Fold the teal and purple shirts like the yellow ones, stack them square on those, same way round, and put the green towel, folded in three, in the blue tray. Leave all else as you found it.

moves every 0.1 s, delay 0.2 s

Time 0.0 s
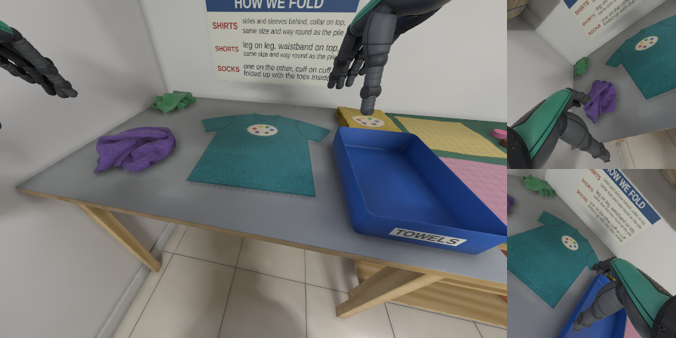C542 R537523318500600499499501600096t515488623i521606624m504606625r487607622l472604602e606512259 L418525308500600499501499400096t515512623i521394624m504394625r487393622l472396602e374526232 E499521

hold
R500497499 L500497499
R500491498e499497501 L500492498e501496501
R500484498501500500500e498491500 L500485498501500500500e502490500
R500478498e498484497 L500478498e502483498
R500475497501500500500e497479495 L500475497e503479498
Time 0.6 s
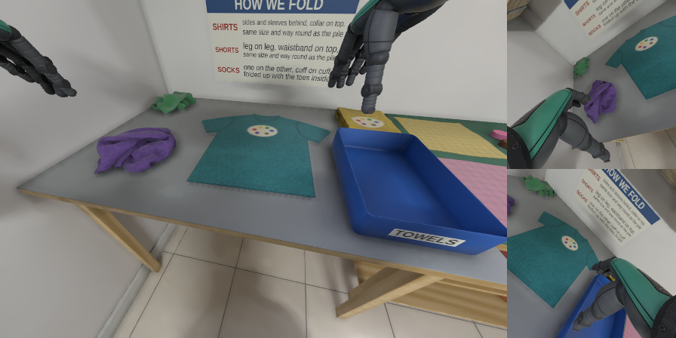C541 R537522319499600500499500600096t515488623i521606624m504606625r487607622l472604602e606513260 L418524309500600500501500400096t515512623i521394624m504394625r487393622l472396602e374527234 E499521

R500472498e496476495 L500472498e504477500
R500470500e496473495 L500470500500500500500e505475501
R500472500e496473494 L500471500e504475499
R500476500e497475493 L501475500e503476497
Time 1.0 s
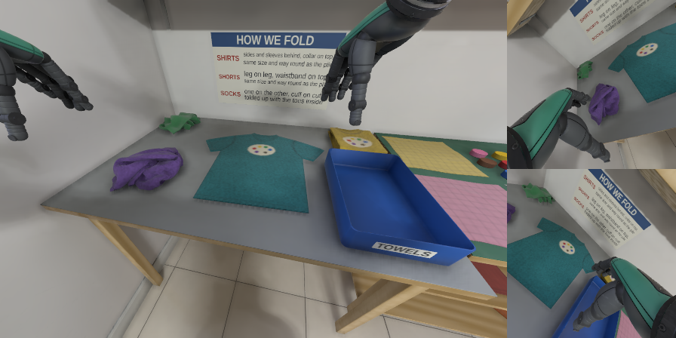C537 R536525325499600500499500600096t515488623i521606624m504606625r487607622l472604602e604518265 L418527316500600500501500400096t515512623i521394624m504394625r487393622l472396602e376533241 E499521

R500477500e498476493 L500477500e503477496
R500477500e498475493 L500478500e503477496
R500476500e498474493 L500476500e503476497
R500479500e498478494 L500479500e503479497
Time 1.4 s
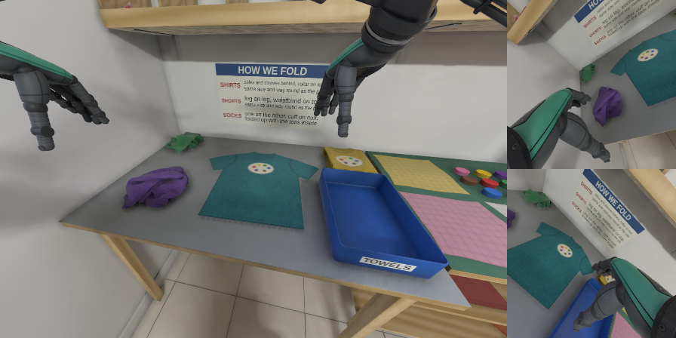C533 R536529332499600500498500600096t515488623i521606624m504606625r487607622l472604602e603521269 L418531322500600500501500400096t515512623i521394624m504394625r487393622l472396602e377536247 E499521

R500479500e497478495 L501478500e503479498
R500480501e498479494 L501481501e503480497
R500479500e498477494 L500479501e503479498
R500480500e498479495 L500480500e503481498
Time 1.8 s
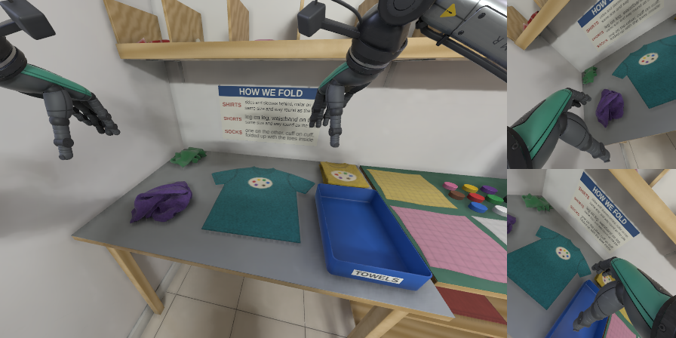C531 R536532337499600500499500600096t515488623i521606624m504606625r487607622l472604602e601524272 L418534328500600500501500400096t515512623i521394624m504394625r487393622l472396602e378539251 E499521

R500481500e498480496 L500480500e503482499
R500483501e498482496 L500483500e503484499
R500484501e498482497 L500484501e503485499
R500482501500500500500e497481497 L500482501e504484500
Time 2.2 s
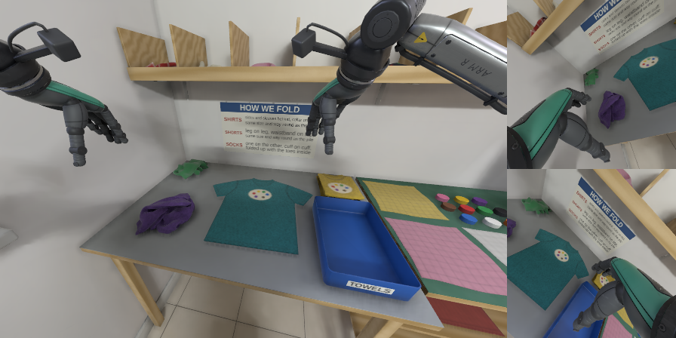C528 R536534342500600500499500600096t515488623i521606624m504606625r487607622l472604602e600525275 L418536332500600500501500400096t515512623i521394624m504394625r487393622l472396602e379541255 E499521

R500480500e497480497 L500481501e505483501
R500481500e498480496 L500482500499500500500e504483500
R500486500499500500500e499483497 L500486500e504485499
R500493501e499488498 L500492501e503491499
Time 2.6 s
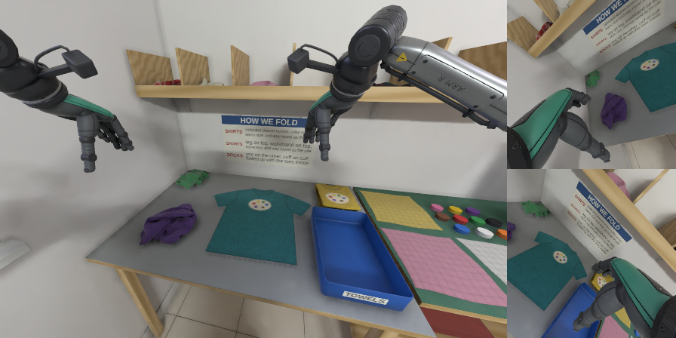C526 R536537346499600500499500600096t515488623i521606624m504606625r487607622l472604602e599527278 L418539337500600500501500400096t515512623i521394624m504394625r487393622l472396602e381545259 E499521

Le502498500
hold
R501500501
hold
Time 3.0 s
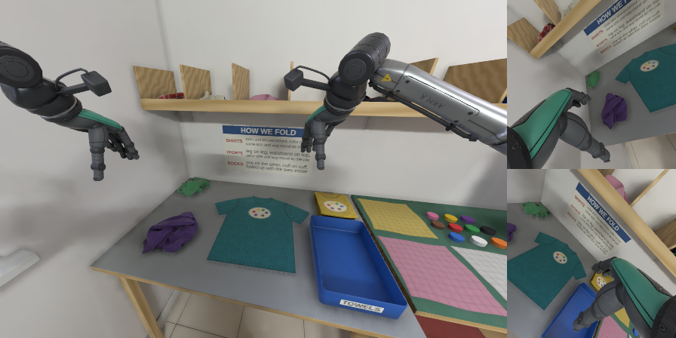C525 R536541348500600499499501600096t515488623i521606624m504606625r487607622l472604602e599529279 L418542339500600499501499400096t515512623i521394624m504394625r487393622l472396602e382548261 E499521

hold
hold
E490505
E465515
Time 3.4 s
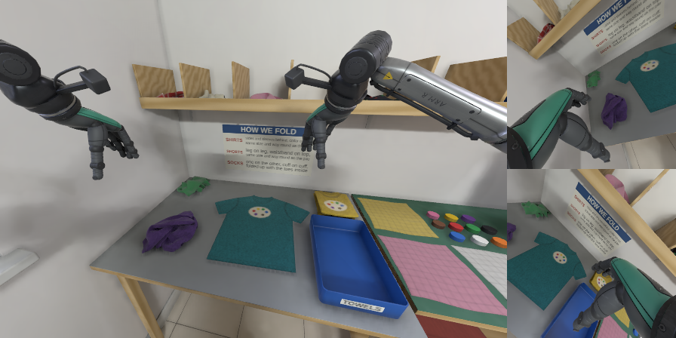C525 R536540348500600499499501600096t515488623i521606624m504606625r487607622l472604602e599529279 L418542339500600499501499400096t515512623i521394624m504394625r487393622l472396602e382548261 E499521

E435529
E412539
E411540
E433530
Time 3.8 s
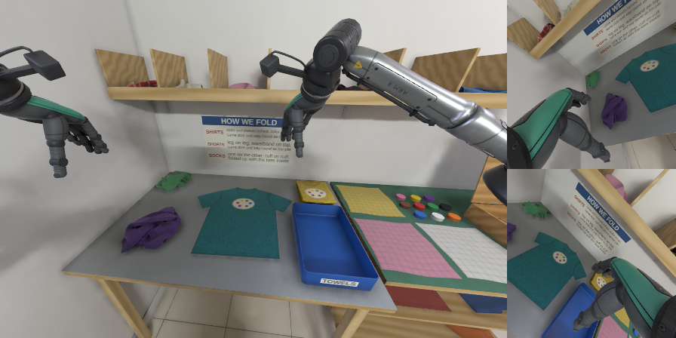C530 R511538354500600499479501598096t515488623i521606624m504606625r487607622l472604602e586527298 L397540321500600499520499402096t515512623i521394624m504394625r487393622l472396602e377545238 E488526

hold
hold
hold
hold
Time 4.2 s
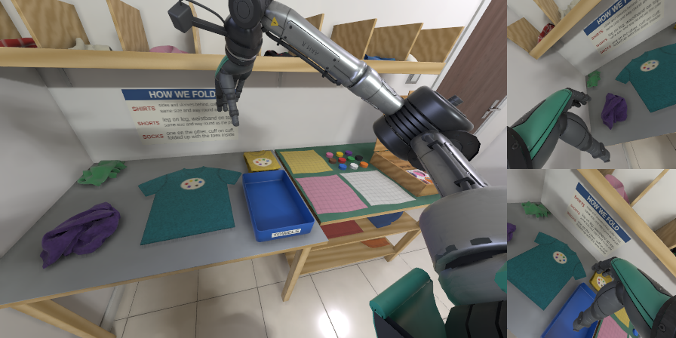C536 R481535354500600499458501591096t515488623i521606624m504606625r487607622l472604602e567525316 L377537296500600499542500409096t515512623i521394624m504394625r487393622l472396602e376543211 E475531

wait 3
B503502497
B510506491
B519512482
B526517474
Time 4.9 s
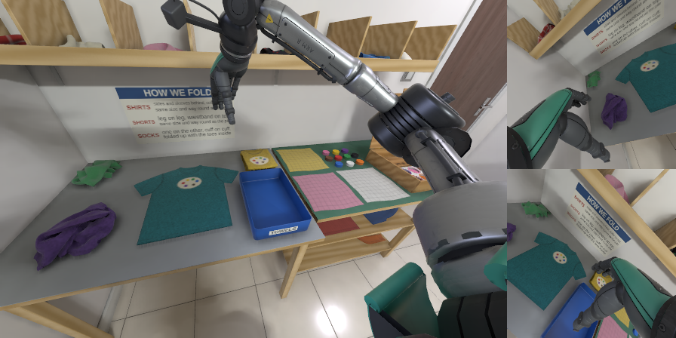C536 R481535354500600499457501590096t515488623i521606624m504606625r487607622l472604602e566525317 L377537296500600500542500409096t515512623i521394624m504394625r487393622l472396602e375543212 E474532

B532520468
B536522466
B537522465
R501499500 B535521467
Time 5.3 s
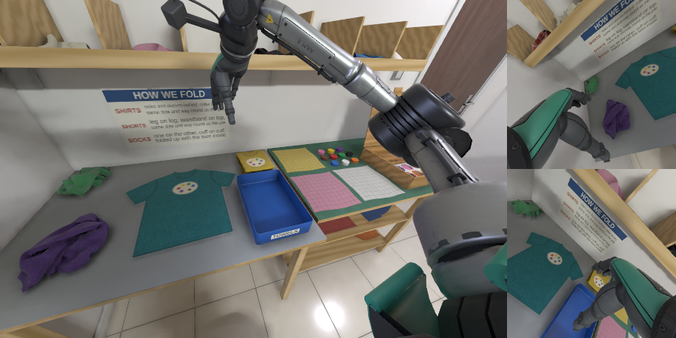C536 R481535354500600499457501590096t515488623i521606624m504606625r487607622l472604602e566525317 L377537296500600500542500409096t515512623i521394624m504394625r487393622l472396602e375543213 E474532

B530518471
B523515478
B514509486
hold
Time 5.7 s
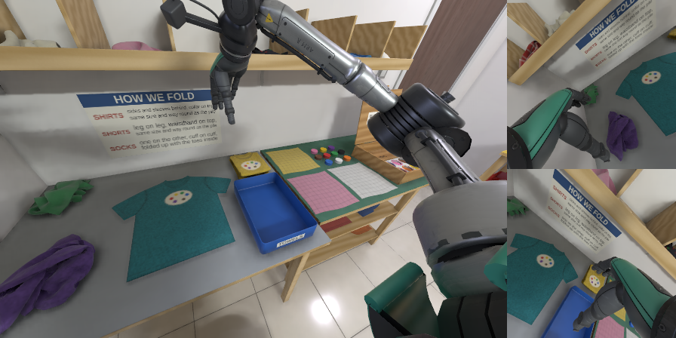C536 R481535354500600499457501590096t515488623i521606624m504606625r487607622l472604602e567524316 L377537296500600499542499409096t515512623i521394624m504394625r487393622l472396602e376543211 E474532

hold
hold
hold
hold
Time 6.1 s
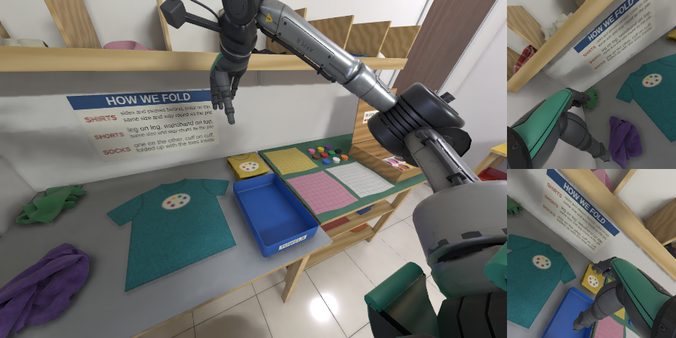C536 R481535354500600499457501590096t515488623i521606624m504606625r487607622l472604602e566524317 L377537296500600499542500409096t515512623i521394624m504394625r487393622l472396602e376543211 E474532

hold
E514505
E541514
E576525
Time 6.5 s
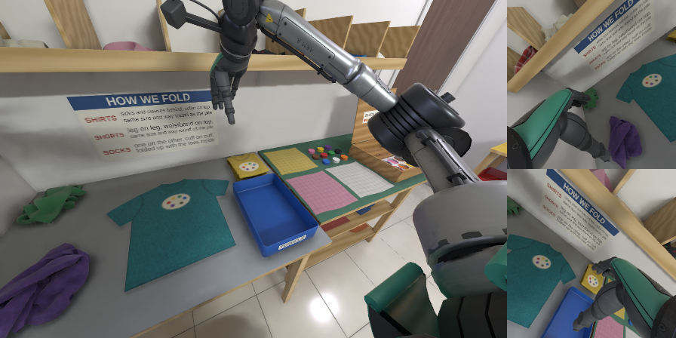C536 R481535354500600499457501590096t515488623i521606624m504606625r487607622l472604602e567524317 L377537296500600499542499409096t515512623i521394624m504394625r487393622l472396602e377543210 E474532

E603534
E613538
E601534
E571524
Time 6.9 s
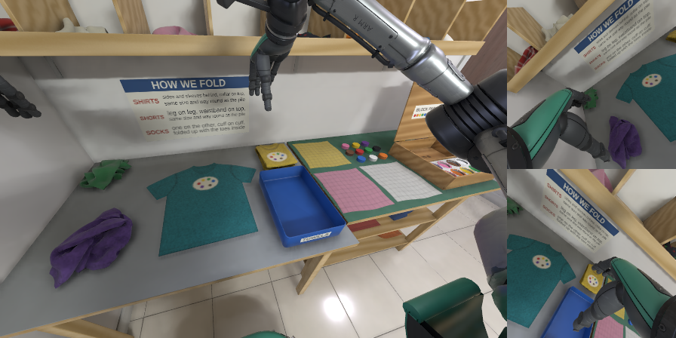C542 R518532354500600499485501599096t515488623i521606624m504606625r487607622l472604602e590522294 L402534328500600500515500401096t515512623i521394624m504394625r487393622l472396602e378540247 E491537

hold
hold
hold
hold
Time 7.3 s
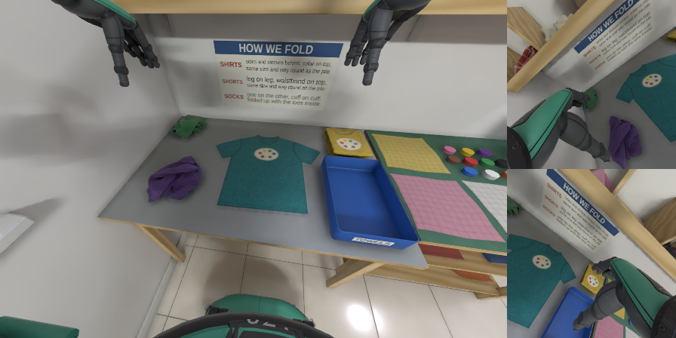C548 R556530344499600499515501599096t515488623i521606624m504606625r487607622l472604602e607519265 L437532353500600500485500401096t515512623i521394624m504394625r487393622l472396602e389538282 E508543

hold
hold
L497508498
L494518496
L489530493
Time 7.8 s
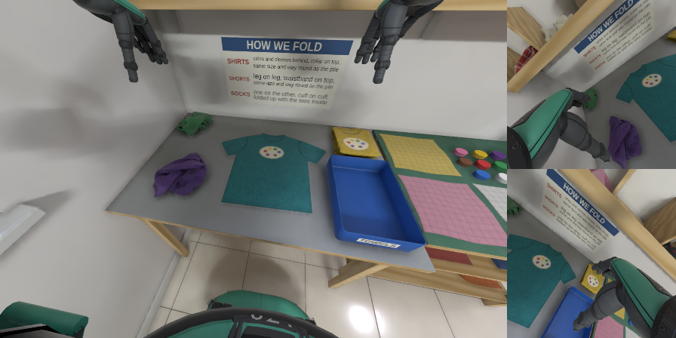C548 R557530343499600499516501599096t515488623i521606624m504606625r487607622l472604602e607519264 L438533354500600500484500401096t515512623i521394624m504394625r487393622l472396602e389538283 E509543

L485537491
L483542490
L484543490
L485543490
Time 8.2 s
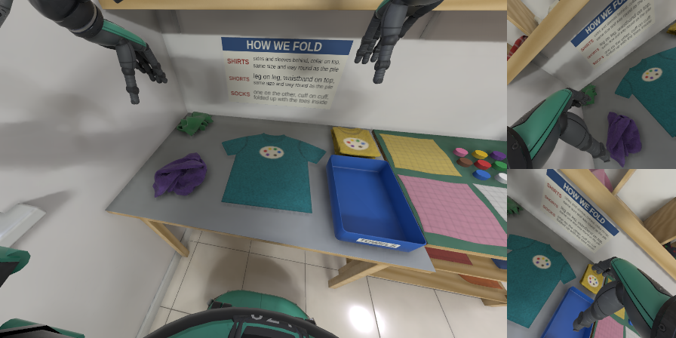C548 R557530343499600499516501599096t515488623i521606624m504606625r487607622l472604602e607519264 L433547350499600500484500401096t515512623i521394624m504394625r487393622l472396602e381541271 E509543

L485542491
L485543491
L485543490
L484543490501499499500
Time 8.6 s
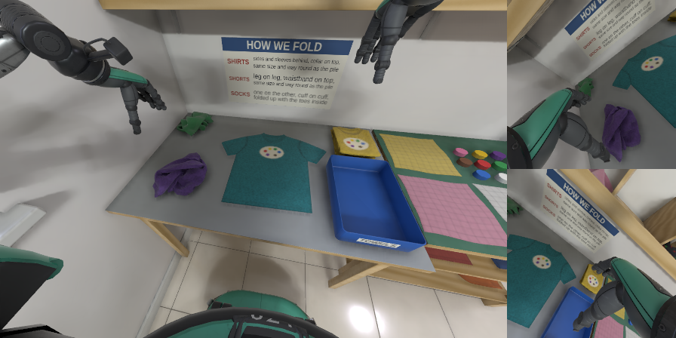C548 R557530343499600499516501599096t515488623i521606624m504606625r487607622l472604602e607519264 L427564347499600500484499401096t515512623i521394624m504394625r487393622l472396602e374536257 E509543

L484543490
L484543490
L485541491
L488534493
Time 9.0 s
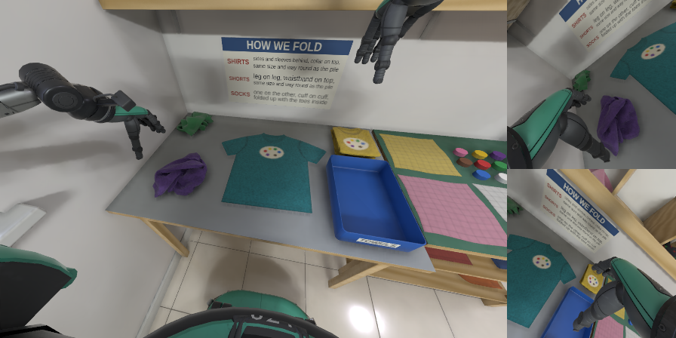C548 R557530343499600499516501599096t515488623i521606624m504606625r487607622l472604602e607519264 L421582343500600500485500401096t515512623i521394624m504394625r487393622l472396602e372526247 E509543

L491525495e499500495
L495514497e499503497
Le500502500
hold
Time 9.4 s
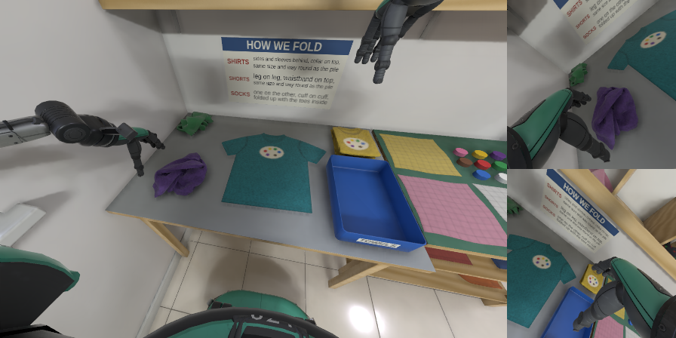C548 R557530343499600499516501599096t515488623i521606624m504606625r487607622l472604602e607519264 L417593340501600500485500401096t515512623i521394624m504394625r487393622l472396602e372525244 E509543

hold
hold
L503505505500503500500
L505510512500507500500
L509518522500512500500
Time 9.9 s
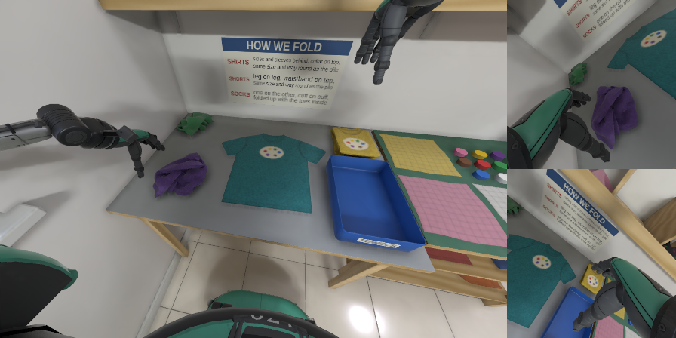C548 R557530343499600499516501599096t515488623i521606624m504606625r487607622l472604602e607519264 L417593340500600500485500401096t515512623i521394624m504394625r487393622l472396602e372526245 E509543

L512522529500515500500
L514525532500517500500
L513525531500517500500
L511527526500517500500
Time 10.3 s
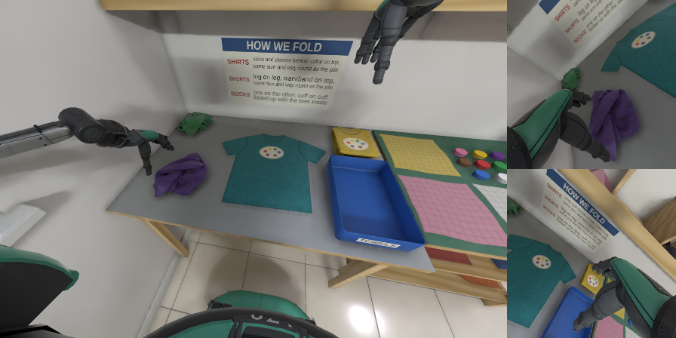C548 R557530343499600499516501599096t515488623i521606624m504606625r487607622l472604602e607519264 L421600350500600500468500405096t515512623i521394624m504394625r487393622l472396602e374539255 E509543

L509529521501516500500
L505532515501511501500
L502535510501506501500
L501540506
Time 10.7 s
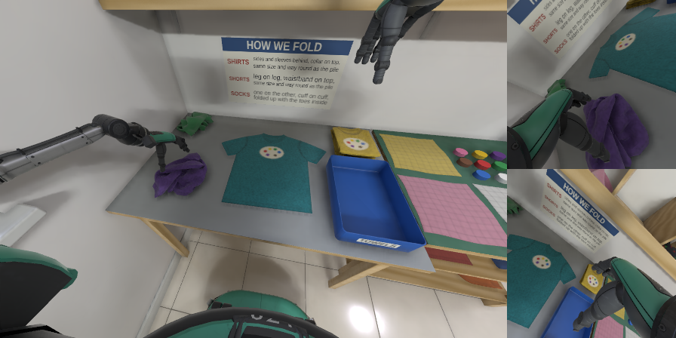C548 R557530343499600499516501599096t515488623i521606624m504606625r487607622l472604602e607519264 L425612360501600500447500415096t515512623i521394624m504394625r487393622l472396602e380552265 E509543

L501541505
L501536503
L500526502
L500514501
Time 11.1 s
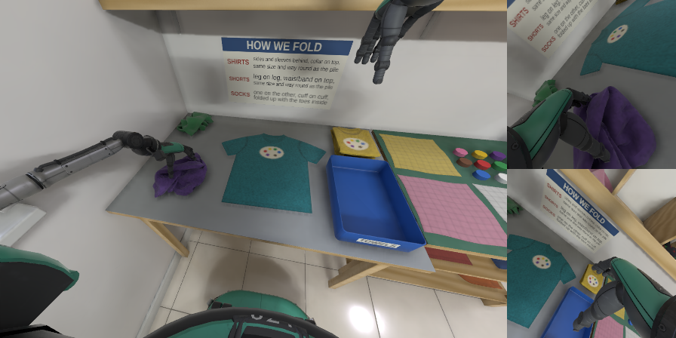C548 R557530343499600499516501599096t515488623i521606624m504606625r487607622l472604602e607519264 L425628363500600500445500417096t515512623i521394624m504394625r487393622l472396602e384559268 E509543

hold
hold
hold
Lt500497501i500502501m500503500r500503500l500502501
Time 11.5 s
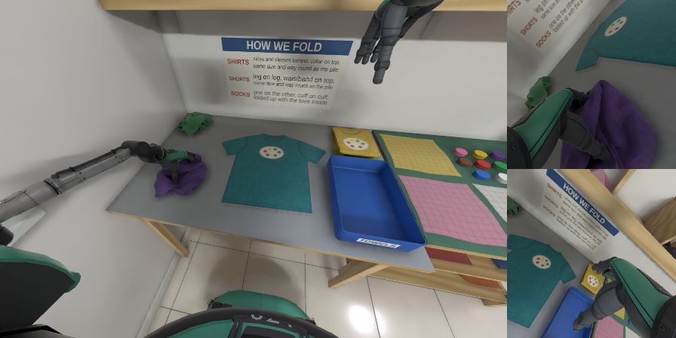C548 R557530343499600499516501599096t515488623i521606624m504606625r487607622l472604602e607519264 L425633363500600500445500417096t515512623i521394624m504394625r487393622l472396602e385561268 E509543

Lt500495501i500505501m500505500r500505500l500503502
Lm500505500r500505500
Lt500496501i500506500m500505500r500505500
Lt500492501i500506500m500505500r500505500l500503502
Li500506500m500505500r500505500l500504502
Li500506500m500506500r500505500
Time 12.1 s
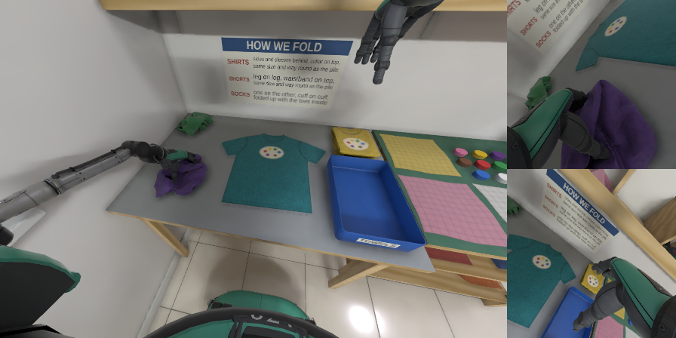C548 R557530343499600499516501599096t515488623i521606624m504606625r487607622l472604602e607519264 L425633363500600500445500417094t515509624i521401625m504400625r488400622l472399604e385561268 E509543

Lt500494500i500506500m500505500r500505500
Lt500494500i500506500m500505500r500505500l500502501
Lt500494500i500506500m500505500r500505500
Lt500493500i500506500m500505500r500505500l500502501
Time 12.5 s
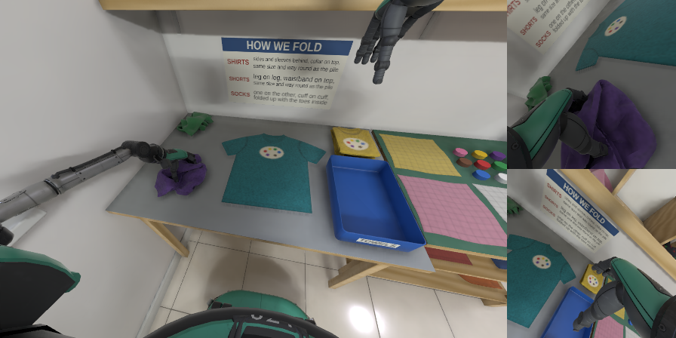C548 R557530343499600499516501599096t515488623i521606624m504606625r487607622l472604602e607519264 L425633363499600500445500417081t515503624i521409625m504406625r488406621l472402606e385561268 E509543

Lt500493500i500506500m500505500r500505500l501504501
Lt500493500i500506500m500505500r500505500l501504502
Lt500493500i500506500m500505500r500505500
Lt500493500i500505500m500505500r500505500l500506502
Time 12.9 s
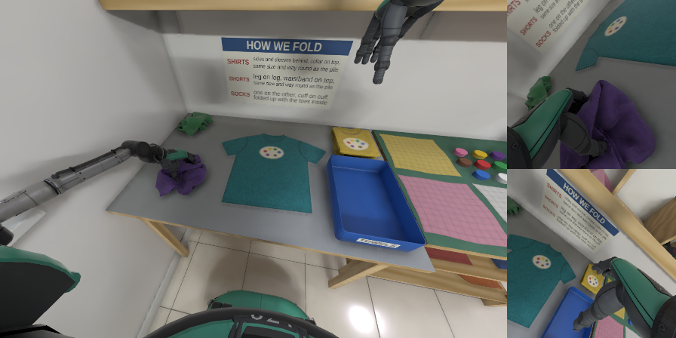C548 R557530343499600499516501599096t515488623i521606624m504606625r487607622l472604602e607519264 L425633363499600500445500417069t515497624i521415625m504411625r488412621l472406607e385561268 E509543

Lt500493500i500505500m500505500r500505500l500508501
Lt501493500i500505500m500505500r500505500
Lt501493500i500505500m500505500r500505500l500505500
Li500505500m500505500r500505500l500505500
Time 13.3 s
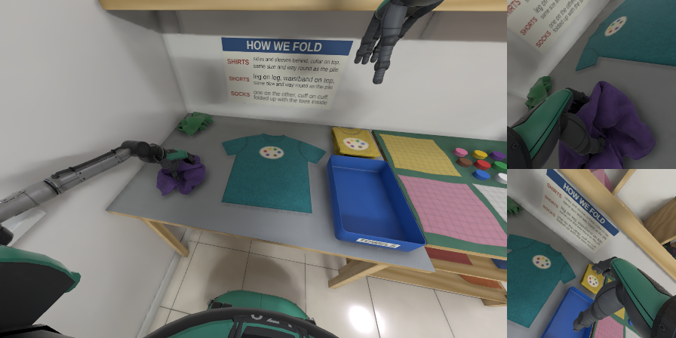C548 R557530343499600499516501599096t515488623i521606624m504606625r487607622l472604602e607519264 L425633363499600500445500417058t514492624i521421625m504417625r488418621l473414609e385561268 E509543

Lt500494500i500505500m500505500r500505500l500505500
Li500504500m500505500r500505500l500505500
Lt500494500i500505500m500505500r500505500l500505500
Li500505500m500505500r500505500l500505500
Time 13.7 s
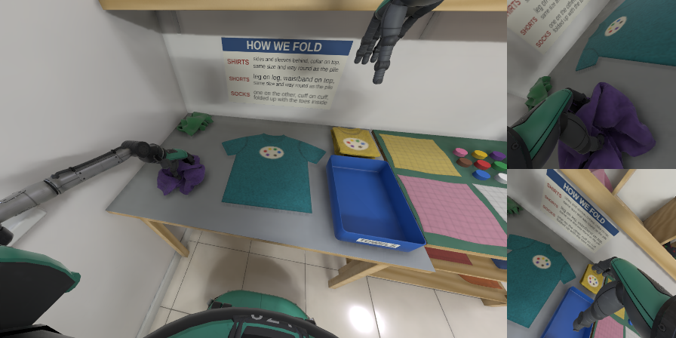C548 R557530343499600499516501599096t515488623i521606624m504606625r487607622l472604602e607519264 L425632363499600500445500417048t515488624i521427625m504422625r488423622l473420609e385561268 E509543

Lt500495500i500505500m500505500r500505500l500505500
Lt500495500i500505500m500505500r500505500l500505500
Lt500494500i500505500m500505500r500505500l500505500
Li500505500m500505500r500505500l500505500
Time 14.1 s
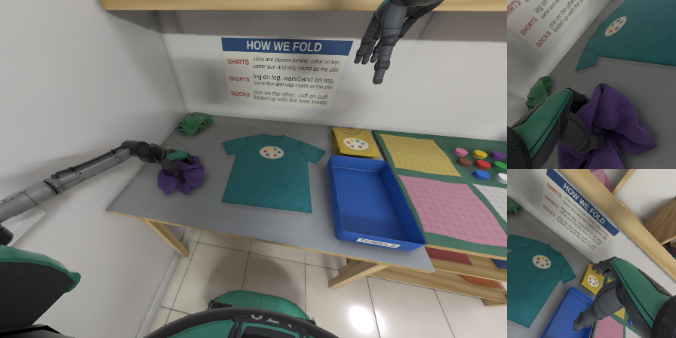C548 R557530343499600499516501599096t515488623i521606624m504606625r487607622l472604602e607519264 L425632363499600500445500417041t515486624i521432625m504428625r488429622l473426609e385561268 E509543

Lt500494500i500506500m500505500r500506500l500505500
Lt500494500i500506500m500505500r500506500l500505500
Lt500498500i500506500m500506500r500506500l500505500
Li500507500m500506500r500506499l500505500
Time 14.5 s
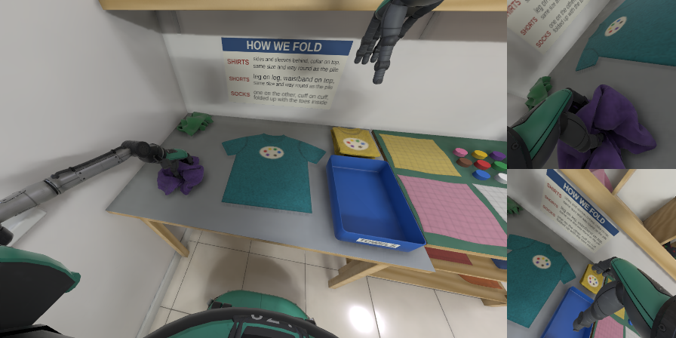C548 R557530343499600499516501599096t515488623i521606624m504606625r487607622l472604602e607519264 L425632363499600500445500417035t515484624i521437626m504432626r488434622l473433609e385561268 E509543

Li500508499m500506499r500507499l500505500
Li500508499m500506499r500506499l500505500
Li500508499m500506499r500506500l500505500
Li500507499m500505500r500506500l500505500
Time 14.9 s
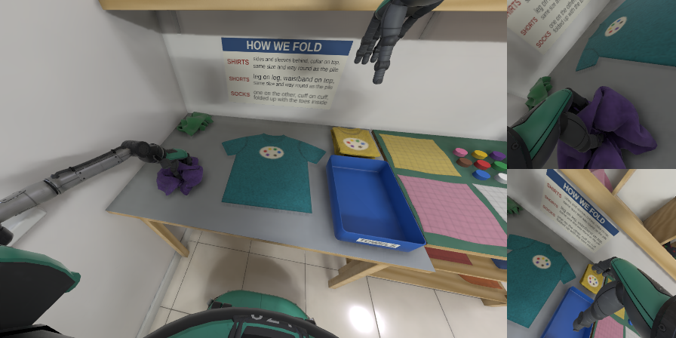C548 R557530343499600499516501599096t515488623i521606624m504606625r487607622l472604602e607519264 L425632363500600500445500417030t515486625i521443626m504438626r488440622l472439609e385561268 E509543

Li500508498m500506500r500506500l500505500
Lm500506500r500507499l500505500
Lm500507499r500507499l500506500
Lm500507499r500507499l500505500
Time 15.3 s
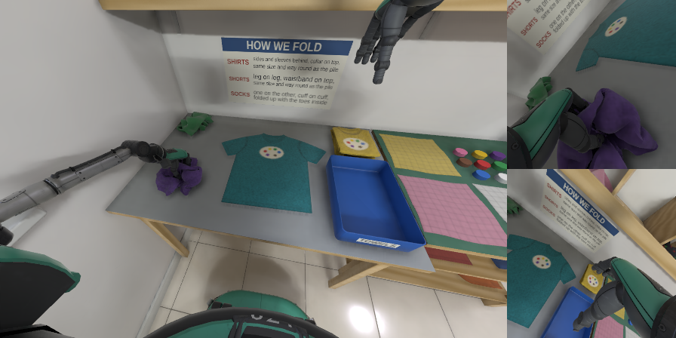C548 R557530343499600499516501599096t515488623i521606624m504606625r487607622l472604602e607519264 L425632363500600500445500417027t515488625i521449626m504443626r487446623l472445609e385561268 E509543

Lm500507499
Lm500507499
Lt501478497i499507497m501505497
Lt502465493i498514494m501507495
